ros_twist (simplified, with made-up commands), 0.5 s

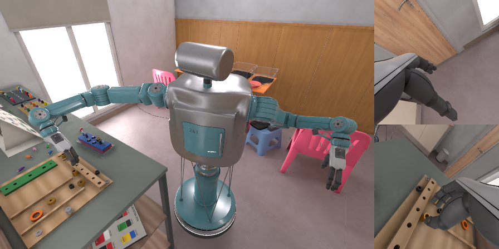R 437 -528 90, 0 1 -100, 33 94 1, 34, tips 15 22 125, 24 71 126, 6 72 126. L 145 540 50, 0 0 -100, -100 0 0, 96, tips 15 12 123, 21 -106 124, 4 -106 125. Base. Camera 832 165 676, -78 -28 -56, -33 94 -1

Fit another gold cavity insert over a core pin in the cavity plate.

right_twist: {linear: {x: 0.025, y: 0.005, z: -0.044}, angular: {x: -0.02, y: 0.00, z: -0.12}}
right_gripper: {position: 0.034}
right_thumb: {thumb_x: 0.000, thumb_y: 0.000, thumb_z: 0.000}
right_index: {index_x: 0.000, index_y: 0.000, index_z: 0.000}
right_middle: {middle_x: 0.000, middle_y: 0.000, middle_z: 0.000}
left_twist: {linear: {x: 0.000, y: 0.000, z: 0.000}, angular: {x: 0.00, y: 0.00, z: 0.00}}
left_gripper: {position: 0.096}
left_thumb: {thumb_x: 0.000, thumb_y: 0.000, thumb_z: 0.000}
left_index: {index_x: 0.000, index_y: 0.000, index_z: 0.000}
left_middle: {middle_x: 0.000, middle_y: 0.000, middle_z: 0.000}
cmd_vel: {linear: {x: 0.000, y: 0.000}, angular: {z: 0.000}}
